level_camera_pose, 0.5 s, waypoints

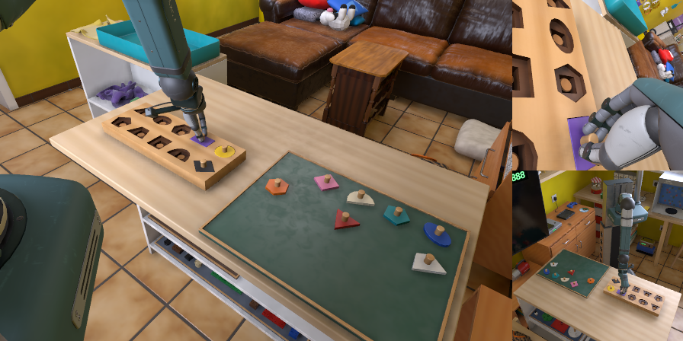R -128 506 749, 20 98 1, -6 0 100, 9, tips 15 34 124, 24 57 125, 7 59 125. Base. Camera 559, 3 64 77, 100 -5 0
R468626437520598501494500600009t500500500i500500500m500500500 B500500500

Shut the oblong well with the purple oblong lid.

R468627437520598501494500600023t500493500i500510500m500508500
